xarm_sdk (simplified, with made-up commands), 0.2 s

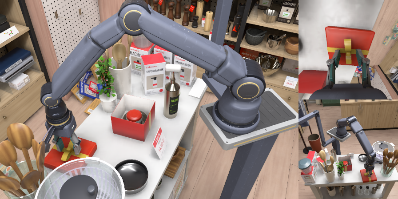R 587 -159 48, 0 0 -100, 84 -54 0, 46. Camera 532 431 761, -25 -68 -69, -94 34 0
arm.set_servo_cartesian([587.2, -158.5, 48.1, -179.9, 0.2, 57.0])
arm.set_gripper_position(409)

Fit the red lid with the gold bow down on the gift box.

arm.set_servo_cartesian([587.4, -158.6, 44.9, -180.0, 0.1, 57.0])
arm.set_gripper_position(285)
